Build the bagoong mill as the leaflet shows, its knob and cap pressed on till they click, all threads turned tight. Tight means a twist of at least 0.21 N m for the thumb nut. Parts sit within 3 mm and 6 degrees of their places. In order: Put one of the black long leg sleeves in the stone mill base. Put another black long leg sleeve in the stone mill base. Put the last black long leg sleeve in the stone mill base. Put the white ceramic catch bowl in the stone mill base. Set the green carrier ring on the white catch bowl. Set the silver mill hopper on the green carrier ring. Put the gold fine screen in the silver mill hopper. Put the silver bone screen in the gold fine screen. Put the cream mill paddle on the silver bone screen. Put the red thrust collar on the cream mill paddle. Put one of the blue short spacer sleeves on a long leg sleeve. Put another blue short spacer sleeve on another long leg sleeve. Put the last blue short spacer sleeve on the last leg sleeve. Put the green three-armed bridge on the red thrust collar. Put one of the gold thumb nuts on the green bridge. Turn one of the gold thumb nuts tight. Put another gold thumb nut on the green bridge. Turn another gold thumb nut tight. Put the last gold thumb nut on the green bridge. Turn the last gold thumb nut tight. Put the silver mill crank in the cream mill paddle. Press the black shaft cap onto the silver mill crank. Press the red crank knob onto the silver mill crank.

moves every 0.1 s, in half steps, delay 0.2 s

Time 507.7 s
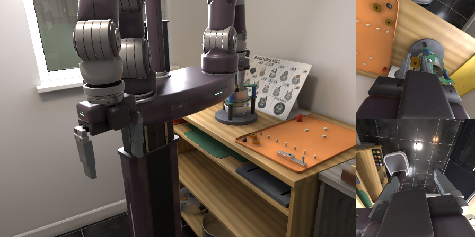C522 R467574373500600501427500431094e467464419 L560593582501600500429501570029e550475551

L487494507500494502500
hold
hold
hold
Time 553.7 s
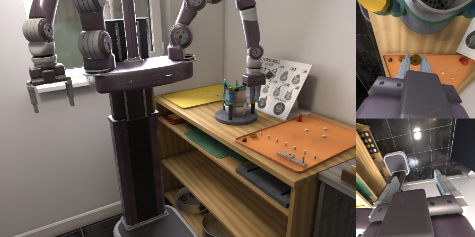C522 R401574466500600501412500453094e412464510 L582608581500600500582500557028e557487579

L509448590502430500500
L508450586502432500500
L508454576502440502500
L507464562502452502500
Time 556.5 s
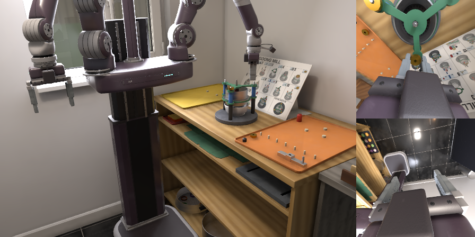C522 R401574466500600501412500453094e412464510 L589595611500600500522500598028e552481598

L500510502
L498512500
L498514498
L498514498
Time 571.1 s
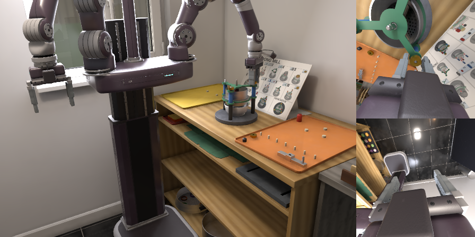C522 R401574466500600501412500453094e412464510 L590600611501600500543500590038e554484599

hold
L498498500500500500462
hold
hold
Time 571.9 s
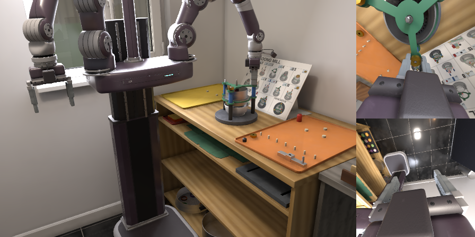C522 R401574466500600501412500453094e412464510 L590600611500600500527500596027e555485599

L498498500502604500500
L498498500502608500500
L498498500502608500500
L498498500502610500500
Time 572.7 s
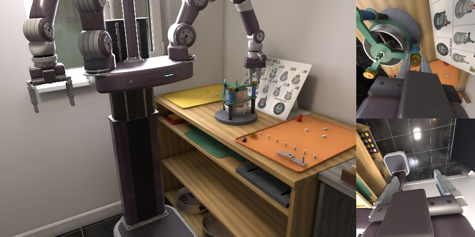C522 R401574466500600501412500453094e412464510 L590600611500600499598500481027e555485599

L498498500502610498500
L498498500502610500500
L498498500502608500500
L498498500502608500500
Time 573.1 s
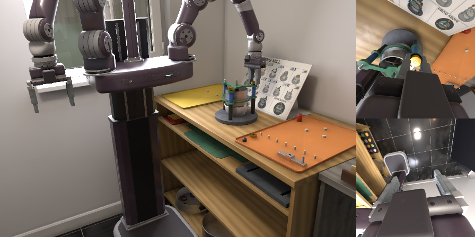C522 R401574466500600501412500453094e412464510 L590600611501600499551499414027e554485599

L498498500504610499500
L498498500503610497500
L498498500503608497500
L498498500504608499500
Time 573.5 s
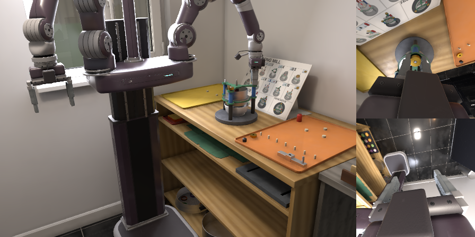C522 R401574466500600501412500453094e412464510 L590600611501600499461499408027e554485599

L498498500504608499500
L498498500502608498500
L498498500502610498500
L498498500502608498500
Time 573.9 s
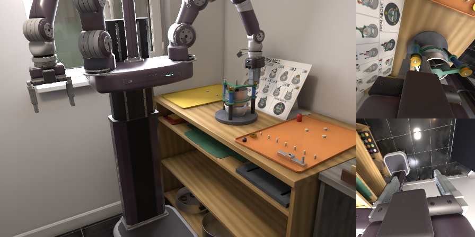C522 R401574466500600501412500453094e412464510 L590600611500600499410500457027e555485599

L498498500502608498500
L498498500502608498500
L498498500502608498500
L498498500502600498500
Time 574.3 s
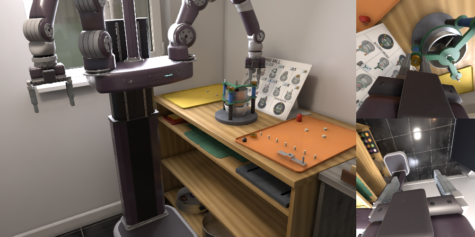C522 R401574466500600501412500453094e412464510 L590600611500600499412500548027e555485599

L500498500502562498500
hold
hold
hold
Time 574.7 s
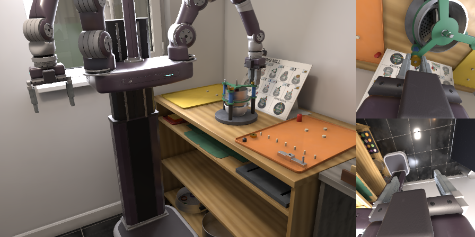C522 R401574466500600501412500453094e412464510 L590600611500600500445500583027e554485599

L500498500500500498511
hold
hold
hold
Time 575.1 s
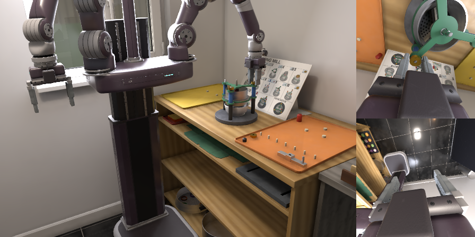C522 R401574466500600501412500453094e412464510 L590600611501600499445501583038e554485599

L498498500500476500500
L498498500500432500500
L498498500500402500500
L498500500498392500500
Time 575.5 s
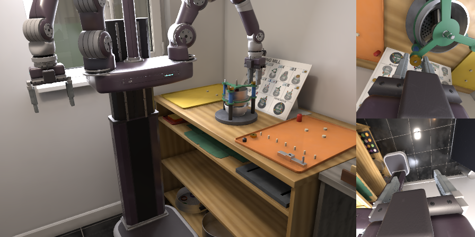C522 R401574466500600501412500453094e412464510 L590600611501600500426501567038e554485599

L498500500498390500500
L500498500500392500500
L500498498500392500500
L498498498498392500500
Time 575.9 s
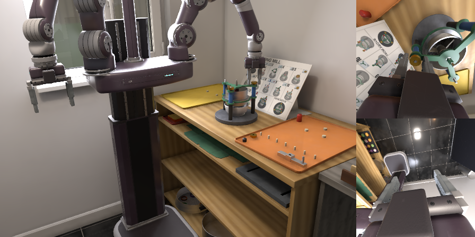C522 R401574466500600501412500453094e412464510 L590600612501600500400501491038e554485599

L498498500498390500500
L498498500498390500500
L498498500498392500500
L498498500498392500500
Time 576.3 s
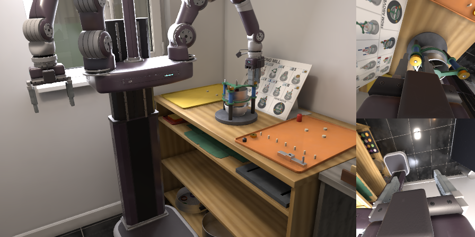C522 R401574466500600501412500453094e412464510 L590600611501600500440500420038e554485599

L498498500498392500500
L498500498498392500500
L498500498500392500500
L498498500500390500500
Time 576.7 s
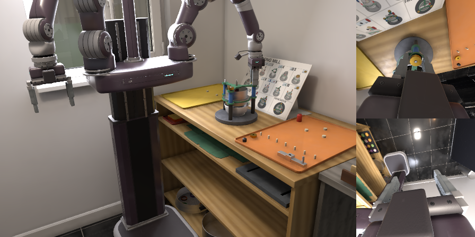C522 R401574466500600501412500453094e412464510 L590600611501600500530499404038e554485599

L500498500498392500500
L500498500498392498500
L498498500498390498500
L498498498498390500500
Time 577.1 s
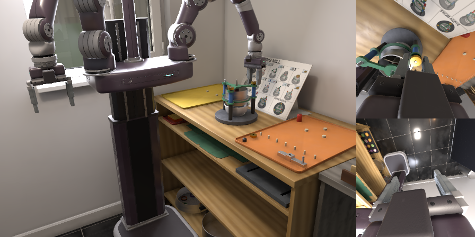C522 R401574466500600501412500453094e412464510 L590600612501600500586499449038e554485599

L498498498498392500500
L500498500500392500500
L500498500500392500500
L500498498498392500500
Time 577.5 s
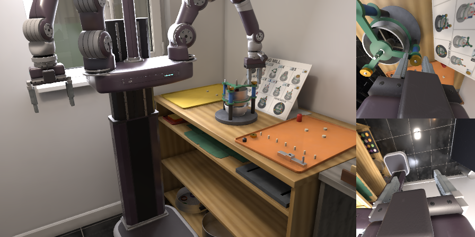C522 R401574466500600501412500453094e412464510 L590600612501600500592499540038e554485599

L498498498498392500500
L498498500500392500500
L500498500500418498500
L500498500500460498500
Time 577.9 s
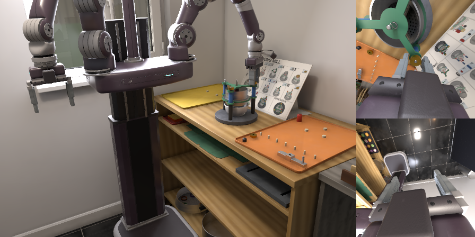C522 R401574466500600501412500453094e412464510 L590600611500600500542500591038e555485599

hold
hold
L498498500500502500462
hold
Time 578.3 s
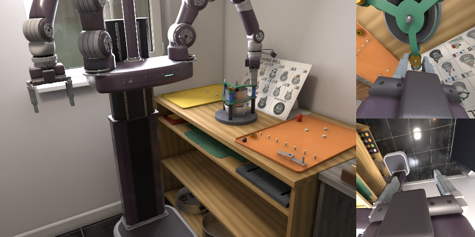C522 R401574466500600501412500453094e412464510 L590600611501600500526500597038e554484599

L500498500500500500500
L500498500
L500498500500524500500
L500498500500564500500
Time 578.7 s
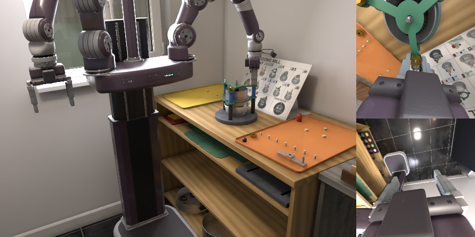C522 R401574466500600501412500453094e412464510 L590600611501600500526500597027e554484599

L500498500502592500500
L498498500502600500500
L498498500502600500500
L498498500502602500500
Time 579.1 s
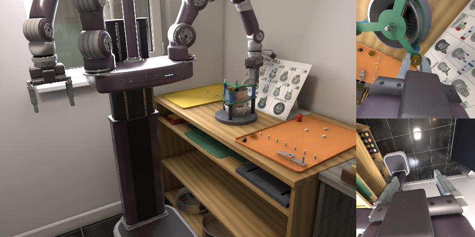C522 R401574466500600501412500453094e412464510 L590600612501600499577500564027e554485599

L498498500502602500500
L498500500502600498500
L498498500502600498500
L498498500502602498500
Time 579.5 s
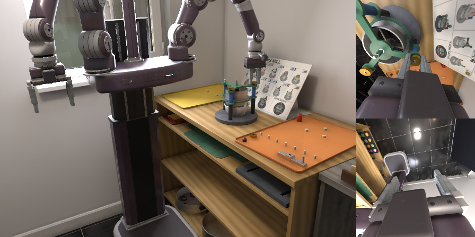C522 R401574466500600501412500453094e412464510 L590600612500600499600500492027e554485599

L498498500502602498500
L498498500502600498500
L498498500502600500500
L498498500502602500500
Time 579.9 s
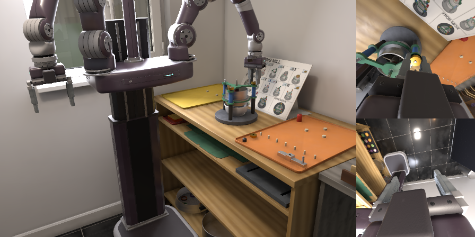C522 R401574466500600501412500453094e412464510 L590600611501600499565499424027e554485599

L498498500502602500500
L498498500503600497500
L498498500503600497500
L498498500504602499500
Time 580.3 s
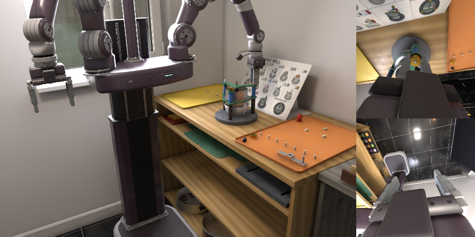C522 R401574466500600501412500453094e412464510 L590600611501600499484499401027e554485599

L498498500504602499500
L498498500504602499500
L498498502504600499500
L498498502502600498500
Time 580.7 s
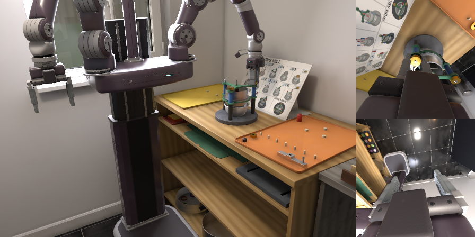C522 R401574466500600501412500453094e412464510 L590600611500600499425499434027e554485599

L498498502502602498500
L498498502502602498500
L498498502502602498500
L498498502503602497500
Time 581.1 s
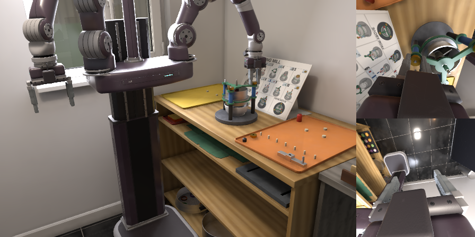C522 R401574466500600501412500453094e412464510 L590600611500600499400500506027e555485599

L498498502501600496500
L500498500502600498500
L500498500502578498500
L500498500502538498500
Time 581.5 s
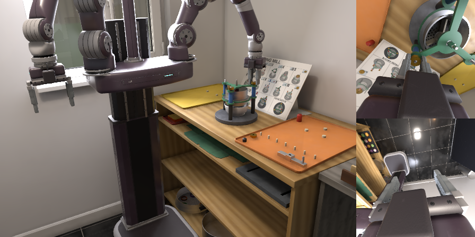C522 R401574466500600501412500453094e412464510 L590600611500600500433500574027e554485599

hold
hold
L500498500500500500511
hold
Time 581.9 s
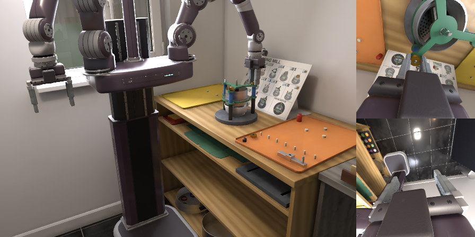C522 R401574466500600501412500453094e412464510 L590600611500600500446500584027e554485599

hold
L498498500
L498498500500492498500
L498498500500452498500
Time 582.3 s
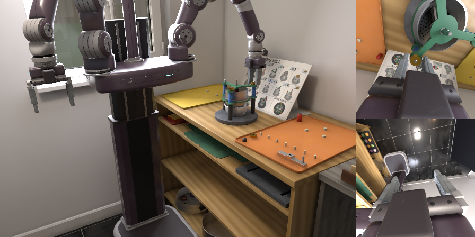C522 R401574466500600501412500453094e412464510 L590600611500600500446500584038e554485599

L498498500500412500500
L498498500498394500500
L500498500498392500500
L500498500498392500500
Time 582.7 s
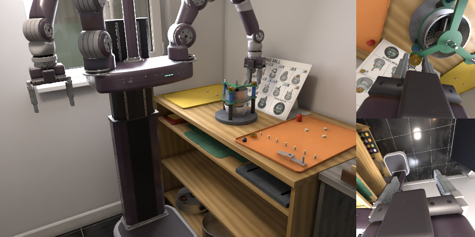C522 R401574466500600501412500453094e412464510 L590600611501600500409501542038e554485599

L498498500498392500500
L498498500498390500500
L498498500498392500500
L498498498498392500500
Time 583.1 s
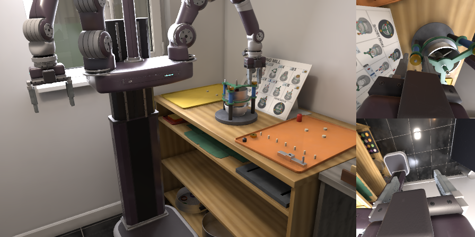C522 R401574466500600501412500453094e412464510 L590600612501600499408501461038e554485599

L498498498498392500500
L498498500498392500500
L498498500498392502500
L498500500498392502500
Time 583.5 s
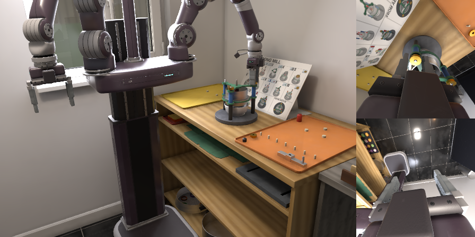C522 R401574466500600501412500453094e412464510 L590600612501600499467500405038e554484599

L500500500500392500500
L500498498500392500500
L498498498498392498500
L498498500498390498500
